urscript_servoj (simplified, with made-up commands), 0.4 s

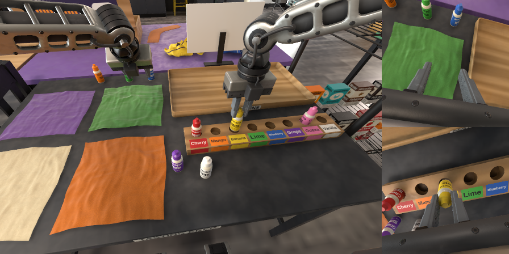R joints -55 145 42 103 -65 61 -131, 445 -198 106, 0 0 -100, 1 -100 0, 22. L joints 103 21 -109 79 -107 61 -113, 626 92 147, 57 1 -82, 0 -100 -1, 51. Torso joints 357. Base. Head -8 48. Camera 118 -11 429, 66 -9 -74, -14 -99 0
right: servoj([-0.9537, 2.5282, 0.7396, 1.8039, -1.1347, 1.0707, -2.2810])
right: rq_move(205)
left: servoj([1.8046, 0.3633, -1.9082, 1.3851, -1.8735, 1.0700, -1.9790])
left: rq_move(138)
set_torso([0.357])
set_base([0.000, 0.000, 0.0000])
set_head([-0.1383, 0.8373])

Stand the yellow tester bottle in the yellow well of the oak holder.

right: servoj([-0.9808, 2.5363, 0.7265, 1.8035, -1.1553, 1.0383, -2.2703])
right: rq_move(219)
set_base([0.000, 0.000, -0.0002])
set_head([-0.1407, 0.8353])
